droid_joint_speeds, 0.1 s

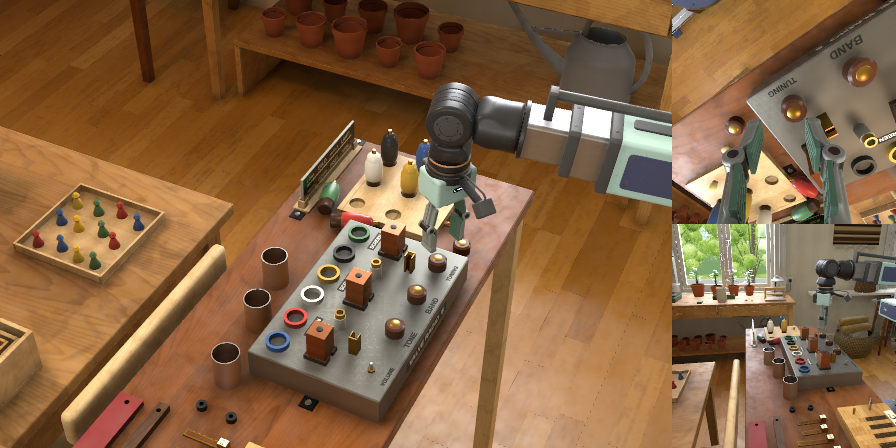R joints -14 95 34 41 0 -95 -136, 568 127 111, 0 1 -100, 50 87 1, 41. Torso joints 637. Base. Camera 132 1300 1204, 36 -67 -65, -89 -46 -1

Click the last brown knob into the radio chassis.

[0.39, -0.15, -0.017, -0.017, 0.00, 0.15, -0.39, 0.57, 0.000, 0.000, 0.000, 0.00]
